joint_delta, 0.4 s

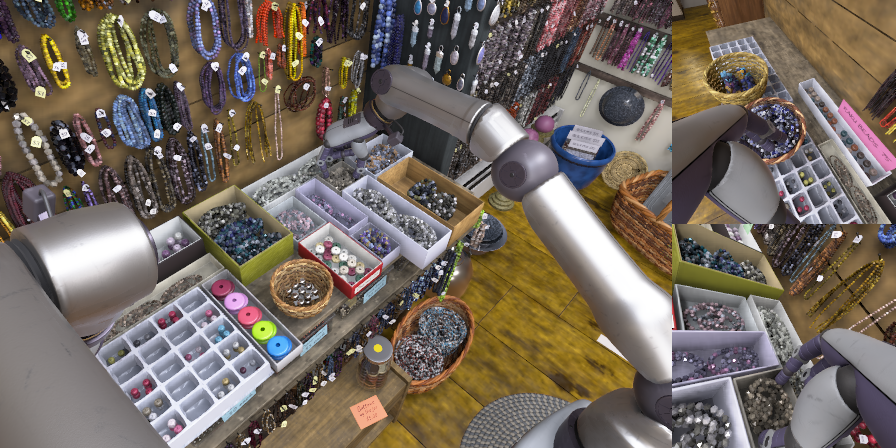R joints 1 58 34 6 58 -49, 725 -260 58, 4 -3 -100, 76 65 1, 25, tips 16 16 137, 25 84 138, 6 32 82, -11 29 72. L joints 3 15 74 144 -64 -83, 559 339 255, 42 -36 -83, -12 -93 34, 106, tips 17 12 136, 28 -115 137, 5 -116 138, -18 -116 134. Camera 186 335 725, 47 -51 -72, -70 -71 5

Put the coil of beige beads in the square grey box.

R502500518499481494485t501507500i500494499m500500501r500500500
